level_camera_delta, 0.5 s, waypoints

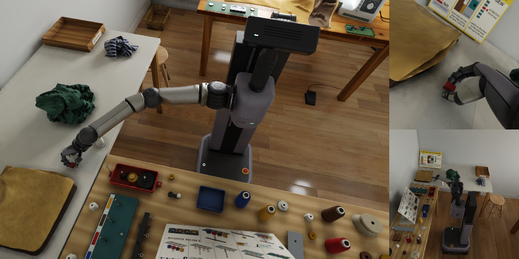R -480 939 416, -6 94 -33, -98 0 20, 21, tips 12 23 105, 20 57 105, 5 56 105, -8 34 50. Base. Camera 1728, 5 83 55, 100 -6 0

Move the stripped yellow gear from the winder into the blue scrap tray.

R507467498504487505508t500496500i500503500m500504500r500499504 B500500500
